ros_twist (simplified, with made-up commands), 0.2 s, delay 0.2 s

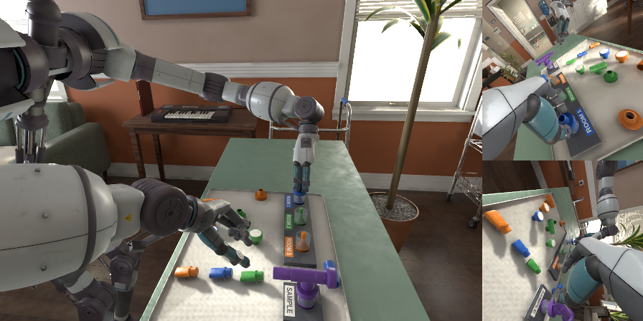R 630 -237 148, 64 -1 -77, 1 100 0, 24, tips 21 27 153, 22 89 155, 9 54 93. L 771 149 101, 0 2 -100, 1 100 2, 29, tips 22 -33 153, 30 -82 154, 6 -83 154. Base. Camera 702 -713 592, -14 89 -43, 99 14 -3

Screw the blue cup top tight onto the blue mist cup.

right_twist: {linear: {x: 0.000, y: 0.000, z: 0.000}, angular: {x: 0.00, y: 0.00, z: 0.00}}
right_gripper: {position: 0.025}
right_thumb: {thumb_x: 0.000, thumb_y: 0.000, thumb_z: 0.000}
right_index: {index_x: 0.000, index_y: 0.000, index_z: 0.000}
right_middle: {middle_x: 0.000, middle_y: 0.000, middle_z: 0.000}
left_twist: {linear: {x: 0.005, y: -0.006, z: -0.003}, angular: {x: -0.01, y: -0.01, z: 1.31}}
left_gripper: {position: 0.030}
left_thumb: {thumb_x: 0.000, thumb_y: 0.000, thumb_z: 0.000}
left_index: {index_x: 0.000, index_y: 0.000, index_z: 0.000}
left_middle: {middle_x: 0.000, middle_y: 0.000, middle_z: 0.000}
cmd_vel: {linear: {x: 0.000, y: 0.000}, angular: {z: 0.00}}
